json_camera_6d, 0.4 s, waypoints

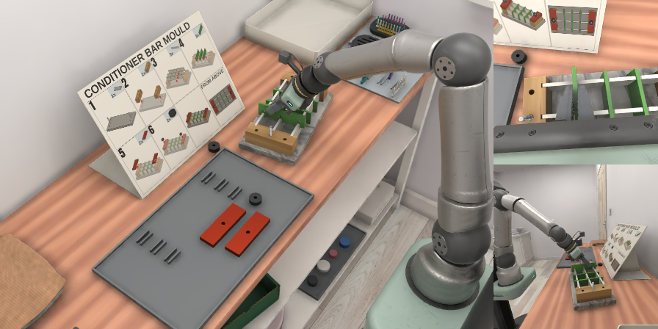R 68 -148 1490, -57 35 75, 42 -66 62, 5. Camera 1062, 0 -69 -72
{"arm": {"position": [0.068, -0.148, 1.490], "rotation": [-0.707, -0.670, -0.227, 0.423, -0.658, 0.624], "gripper": 0.005}}

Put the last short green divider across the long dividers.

{"arm": {"position": [0.069, -0.141, 1.498], "rotation": [-0.707, -0.669, -0.227, 0.423, -0.658, 0.623], "gripper": 0.000}}
